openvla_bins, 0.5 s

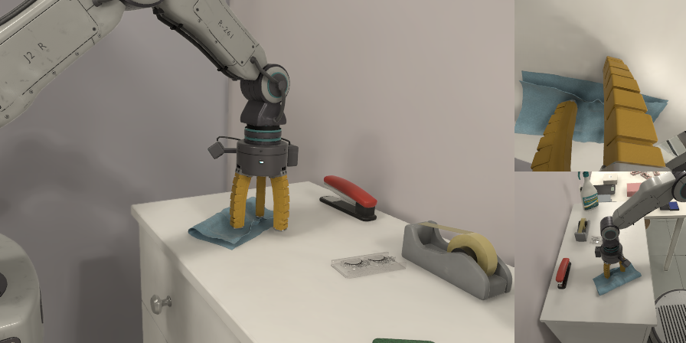R 3 91 806, -4 97 24, -4 24 -97, 63. Camera 303, 3 -97 -25

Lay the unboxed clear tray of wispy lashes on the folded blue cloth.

144 96 111 128 128 128 211
